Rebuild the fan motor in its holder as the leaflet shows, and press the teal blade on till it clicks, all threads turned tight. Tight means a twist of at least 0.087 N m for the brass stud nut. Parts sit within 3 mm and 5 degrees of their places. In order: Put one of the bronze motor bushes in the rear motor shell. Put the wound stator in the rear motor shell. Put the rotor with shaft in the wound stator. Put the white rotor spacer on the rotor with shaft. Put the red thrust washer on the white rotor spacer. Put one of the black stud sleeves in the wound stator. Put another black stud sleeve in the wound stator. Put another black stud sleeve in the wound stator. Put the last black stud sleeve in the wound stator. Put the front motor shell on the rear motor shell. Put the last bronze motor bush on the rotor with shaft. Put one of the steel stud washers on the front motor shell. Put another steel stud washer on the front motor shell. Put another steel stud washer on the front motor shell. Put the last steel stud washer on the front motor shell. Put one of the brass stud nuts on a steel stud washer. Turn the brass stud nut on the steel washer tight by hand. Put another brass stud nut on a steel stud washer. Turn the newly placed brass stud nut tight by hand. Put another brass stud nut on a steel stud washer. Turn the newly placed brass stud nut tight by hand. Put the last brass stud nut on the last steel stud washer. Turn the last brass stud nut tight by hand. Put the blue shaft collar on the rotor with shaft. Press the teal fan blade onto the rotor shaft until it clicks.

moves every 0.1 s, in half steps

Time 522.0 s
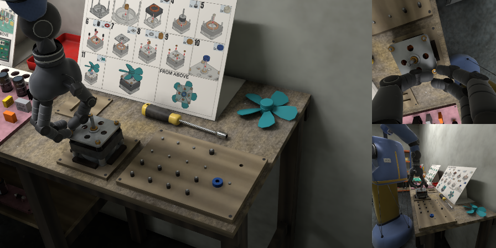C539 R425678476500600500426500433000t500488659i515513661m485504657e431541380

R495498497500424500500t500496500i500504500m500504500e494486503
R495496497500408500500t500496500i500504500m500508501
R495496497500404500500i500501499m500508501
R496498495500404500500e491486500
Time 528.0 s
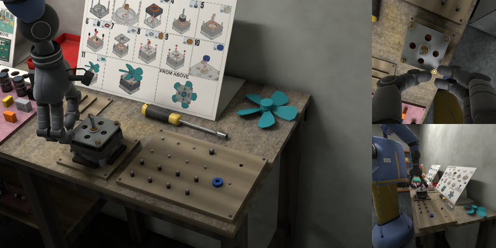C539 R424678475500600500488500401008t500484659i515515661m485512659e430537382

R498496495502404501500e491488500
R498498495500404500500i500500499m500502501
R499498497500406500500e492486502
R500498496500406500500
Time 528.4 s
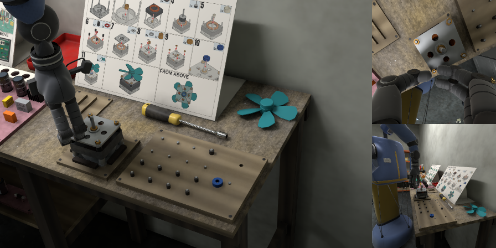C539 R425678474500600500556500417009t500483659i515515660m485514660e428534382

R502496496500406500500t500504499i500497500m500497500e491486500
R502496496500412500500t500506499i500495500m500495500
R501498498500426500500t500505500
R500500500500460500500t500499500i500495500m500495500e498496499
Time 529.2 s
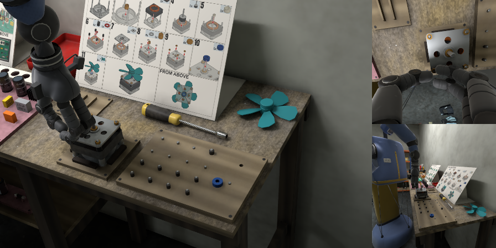C539 R425678473500600500572500431001t500486659i515512660m485508658e427532382

R494498506500596500500t500507496e510518494
R496498507498596499500t500508496e511518492
R498498508498594499500i500493497m500498500e512522495
R498498508500594500500i500492496e510522494
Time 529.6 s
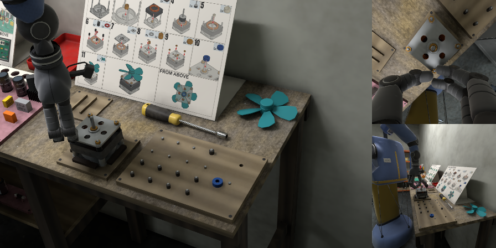C539 R424678474500600500510500400000t500487659i515512661m485505657e429535382

R501498507500596500500e510520494
R501500507498596499500
R501500507498594499500
R502498505500586500500e507522495
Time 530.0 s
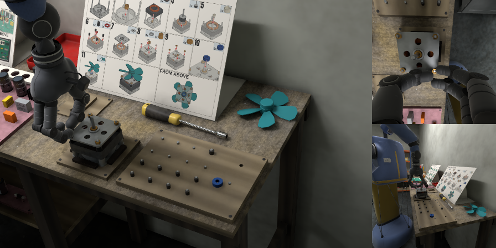C539 R425678476500600500443500418000t500487659i515513661m485504657e431539381

R503498504500576500500
R501498503498548499500
hold
R499498502501502498500
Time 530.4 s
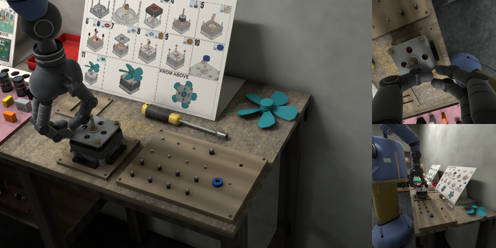C539 R425678476500600500422500438000t500488659i515513661m485504657e432541381

hold
hold
R497498501500492500500t500505497i500493497
R496498500500480500500t500502499i500497499
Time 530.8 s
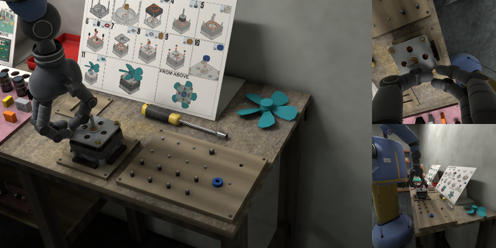C539 R425678476500600500424500435000t500488659i515512661m485504657e431541380

R494498499500450500500t500499500i500501500m500501500e495490502
R494498499500420500500t500498500i500502500m500502500
R495498497500408500500t500496500i500504500m500504500e492484502
R496498495500404500500m500508501
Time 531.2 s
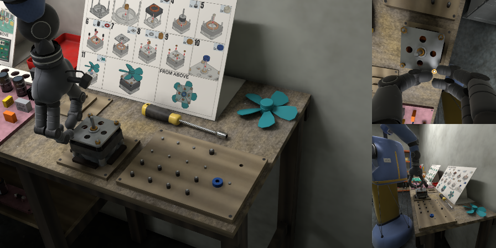C539 R424678475500600500473500404003t500485659i515515661m485507657e430538381

R496498495500404500500i500501500m500508502
R498498495500406500500i500500499e494488499
R500498496500406500500
R499498497500406500500m500502501e491486500
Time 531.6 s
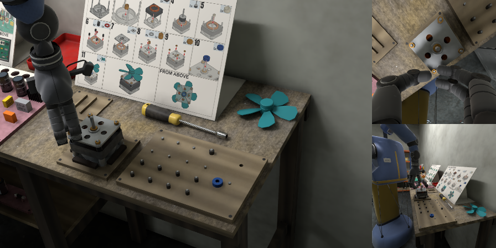C539 R424678474500600500543500410008t500483659i515515660m485514659e428535382

R500498496499406502500
R502496496499406502500t500505500i500496500m500497501e493486501
R504496497502412501500t500506500i500495500m500496501
R501498498500428500500i500495500m500495500e496490500
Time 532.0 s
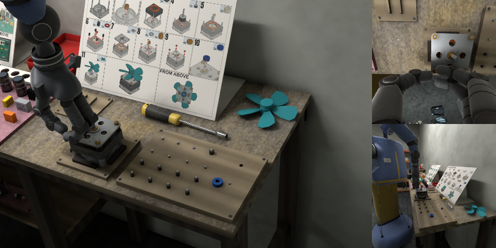C539 R425678473500600500586500450004t500486659i515513660m485512660e426531382

Rt500500499i500495500m500495500
R497498501500504500500t500501498i500498499m500499499
R495498504500548500500t500504496i500496497m500498498
R493498505500580500500t500507496i500494496m500497497e508516493
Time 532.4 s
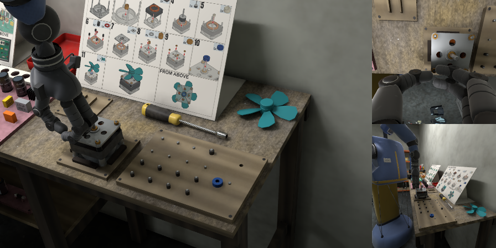C539 R425678473500600500583500444001t500487659i515512661m485508659e426532382

R494498506500594500500i500494496e507516495
R496498507498596499500t500507496e510518494
R496498507498596499500e511522497
R498498508498596499500t500507496i500492496m500498500e510520494
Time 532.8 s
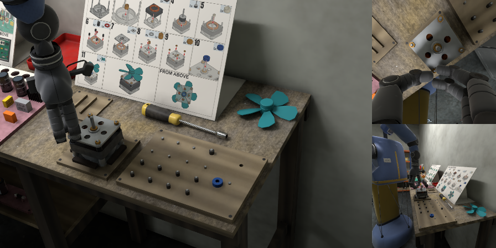C539 R424678474500600500525500403000t500487659i515513661m485506657e428535382

R498498508501596498500e509520491
R501498507501594498500m500499500e509520491
R501498507498594499500
R502498505498594499500
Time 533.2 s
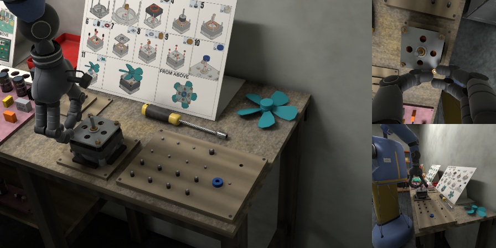C539 R424678475500600500456500410000t500487659i515513661m485505657e430538381

R502498505500588500500t500507496i500491495m500499500e508520493
R503498504500572500500t500506497i500493496
Rt500502499i500498499m500499500
R497498501500496500500t500499500i500501500m500501500
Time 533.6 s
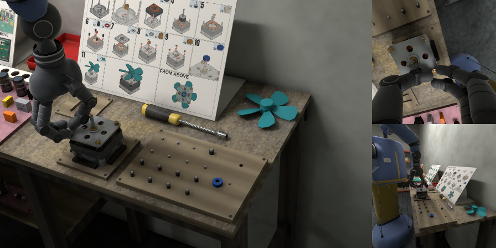C539 R425678476500600500424500435000t500488659i515513661m485504657e431541381

R496498498500454500500t500497500i500502500m500503500
R495498497500420500500t500496500i500504500m500505500e494486503
R495498497500406500500i500503500m500507501
R495498497500404500500m500507502
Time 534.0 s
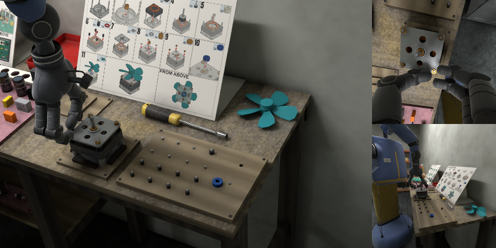C539 R424678475500600500473500404006t500484659i515516661m485510658e430538381

R496498495500406500500i500500499m500506502e491486500
R498498495500406500500
R500496496502404501500e490484497
R500496496502404501500
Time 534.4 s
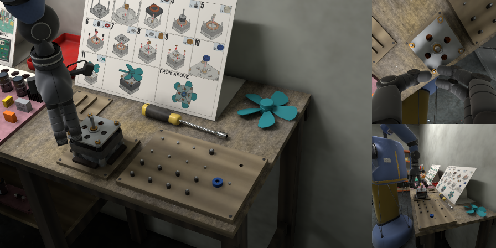C539 R425678474500600500543500410009t500484659i515515660m485514659e428535382

R500498496500406500500m500501501
R502500496500406500500t500505500i500496500m500497501e492488502
R503498499500412500500t500506500i500495500m500496501
R501496498500428500500i500495500m500495500
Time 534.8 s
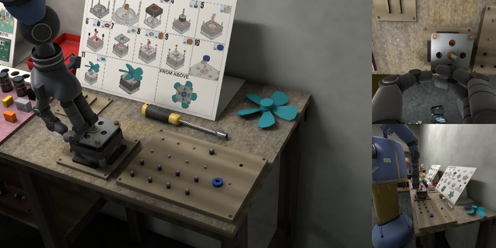C539 R425678473500600500590500456003t500487660i515512660m485512660e426531383

Rt500499499i500495500m500495500
R497498501500504500500t500501498i500498499m500499499
R496498503500548500500t500504496i500496497m500498498e505508496
R493498505500580500500t500508496i500495496m500497497
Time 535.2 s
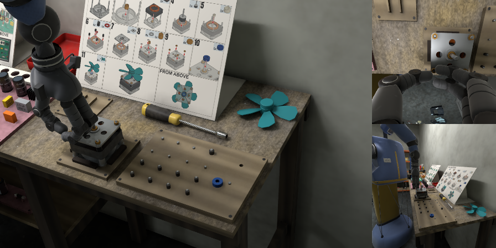C539 R425678473500600500582500443001t500486659i515512661m485508659e426531383

R494498506500592500500t500507496
R496498507498596499500t500507496i500493496e510520494
R496498507498596499500e508516498
R498498508498596499500e510518499
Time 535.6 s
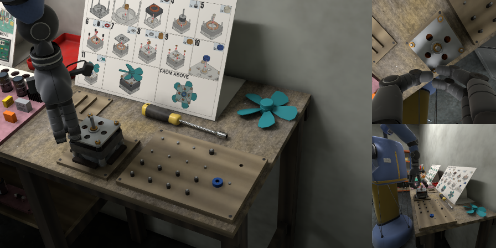C539 R424678474500600500534500406000t500487659i515513661m485506657e428535382

R500498509500596500500t500507496i500492496m500498500e510520494
R501498507500596500500e510520494
R501498507499594497500m500499500
R503498506498594499500
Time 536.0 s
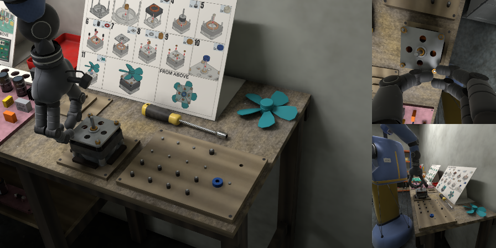C539 R424678475500600500456500410000t500487659i515513661m485505657e430538381

R503498506500586500500e507518492
R503498504500572500500t500505497i500494497
Rt500502499i500498499
R499498502498496499500t500499500i500501500m500501500
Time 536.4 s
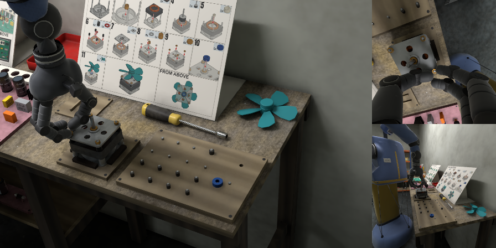C539 R425678476499600500424500435000t500488659i515513661m485505657e431541380

R496498498498452499500t500497500i500502500m500502500
R495498497500420500500t500496500i500504500m500504500e494488499
R495498497502408501500i500503500m500507501
R496498495502404501500i500501500m500507502e492486498
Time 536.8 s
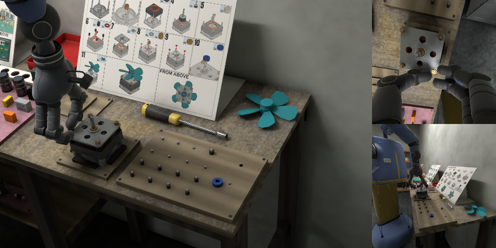C539 R425678475500600500472500404006t500484659i515516661m485510658e430539381

R496498495500404500500i500500499m500506502
R497496496500404500500i500499499
R499498497502406501500m500502501e490486497
R500498496502406501500
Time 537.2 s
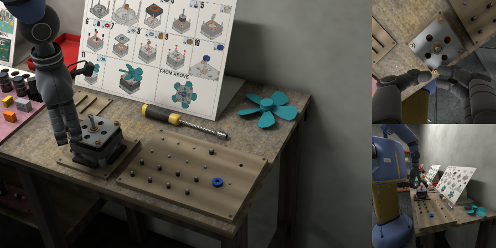C539 R425679474500600500534500406008t500484659i515515660m485514659e428535382

R500496496500404500500
R502498496500406500500t500505500i500496500m500496500e494486499
R504498497500414500500i500495500
R503498499500428500500t500505500i500495500m500495500
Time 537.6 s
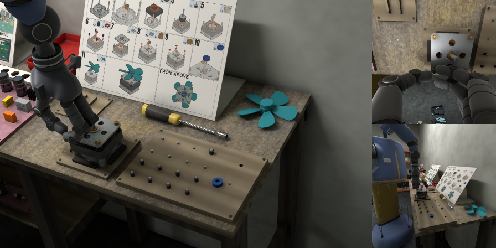C539 R425678473500600500589500455003t500486660i515512660m485511660e426531383

R500498500t500500499i500495500m500495500
R498498499500504500500t500501498i500499499m500500499
R495498502500548500500t500504497i500497498m500499499e504508493
R493498505500580500500t500508496i500495497m500498498
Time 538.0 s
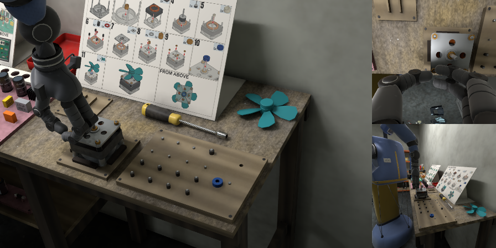C539 R425678473500600500587500450002t500486659i515511661m485509659e426531383

R494498506498594499500t500508495i500494496m500496498
R496498507498596499500i500493496e510518494
R496498507500596500500t500508496i500492496e507516495
R498498508501596498500e508518493
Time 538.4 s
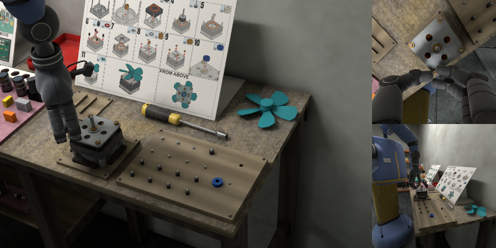C539 R424678474500600500525500403000t500487659i515512661m485505657e428535382

R498498508498594499500e511520497
R501498507498594499500e512522495
R501500507498596499500
R502500505500594500500e508520493
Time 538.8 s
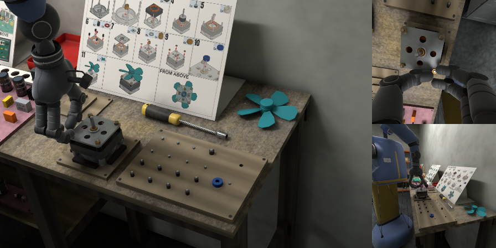C539 R425678475500600500464500407000t500487659i515512661m485505657e430539381

R502498505500586500500
R502498505498574499500
R501500503498544499500
hold
